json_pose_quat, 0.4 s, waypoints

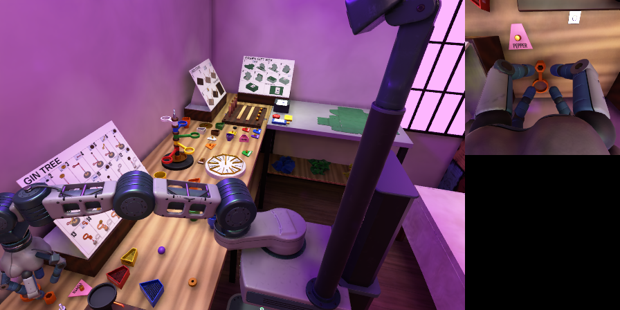R 704 299 86, 0 0 -100, 73 68 0, 47, tips 0 -33 157, 33 0 157, 0 33 157, -33 0 157. Base. Camera 111 650 802, 16 -84 -51, -98 -21 4
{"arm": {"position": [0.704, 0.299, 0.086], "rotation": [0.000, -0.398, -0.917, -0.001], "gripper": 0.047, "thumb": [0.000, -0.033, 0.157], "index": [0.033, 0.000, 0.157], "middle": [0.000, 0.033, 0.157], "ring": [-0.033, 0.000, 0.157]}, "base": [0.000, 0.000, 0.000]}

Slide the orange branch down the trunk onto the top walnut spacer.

{"arm": {"position": [0.700, 0.293, 0.020], "rotation": [0.000, -0.402, -0.916, -0.001], "gripper": 0.044, "thumb": [0.000, -0.032, 0.157], "index": [0.033, 0.000, 0.158], "middle": [0.000, 0.032, 0.158], "ring": [-0.032, 0.000, 0.158]}}
